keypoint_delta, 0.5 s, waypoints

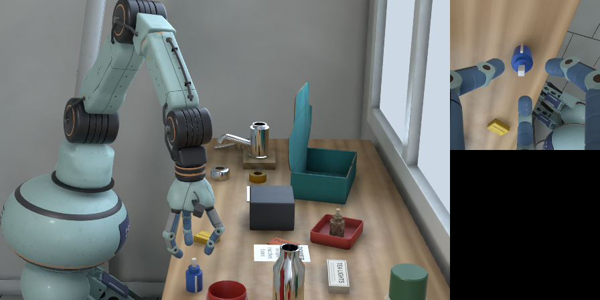R -67 646 1318, 1 100 -1, -95 1 30, 51, tips 0 -34 146, 29 17 146, -29 17 146. Base. Camera 749, 0 32 95, 100 0 0

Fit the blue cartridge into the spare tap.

R504554507504501502495500503t500500500i500501500m499500500 B500500500
